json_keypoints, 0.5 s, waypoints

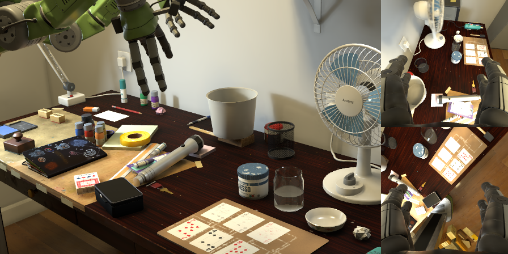R 530 -349 416, 23 20 -95, -4 -98 -21, 126, tips 18 -74 147, 18 74 147, -18 74 147, -18 -74 147. L 602 142 420, 61 -52 -60, -64 -77 1, 126, tips 18 74 147, 18 -74 147, -18 -74 147, -18 74 147. Camera 657 -1583 731, -5 94 -34, 100 3 -6
{"right": {"points": [501.8, -372.8, 530.1, 532.7, -277.6, 431.5, 526.9, -420.3, 400.3], "thumb": [18.4, -73.8, 146.7], "index": [18.4, 73.6, 146.7], "middle": [-18.4, 73.6, 146.7], "ring": [-18.4, -73.6, 146.7]}, "left": {"points": [529.3, 204.1, 492.3, 555.2, 86.0, 420.8, 648.9, 198.0, 418.9], "thumb": [18.4, 74.0, 146.6], "index": [18.4, -74.1, 146.5], "middle": [-18.4, -74.1, 146.5], "ring": [-18.4, 74.1, 146.5]}}

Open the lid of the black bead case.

{"right": {"points": [493.6, -387.8, 530.2, 528.1, -294.1, 431.5, 516.4, -436.3, 400.3]}, "left": {"points": [524.4, 192.5, 488.2, 545.1, 84.0, 409.6, 635.9, 171.3, 414.1], "thumb": [18.4, 61.7, 146.6], "index": [18.4, -59.8, 146.8], "middle": [-18.4, -59.8, 146.8], "ring": [-18.4, 59.8, 146.8]}}
